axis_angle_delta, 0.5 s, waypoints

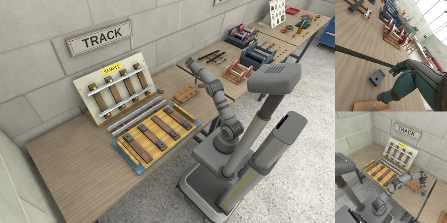R 496 -258 58, 0 -1 -100, -57 -82 1, 58, tips 13 4 105, 18 74 105, 3 75 105. Base. Camera -126 750 969, 46 -49 -74, -69 -72 4

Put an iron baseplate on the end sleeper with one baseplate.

position: 0.2 -3.0 -2.5; rotation: -0.01 0.04 -1.00 6.5; gripper: 5.8; thumb: 0.0 0.0 0.0; index: 0.0 0.0 0.0; middle: 0.0 0.0 0.0
base: 0.0 0.0 0.0
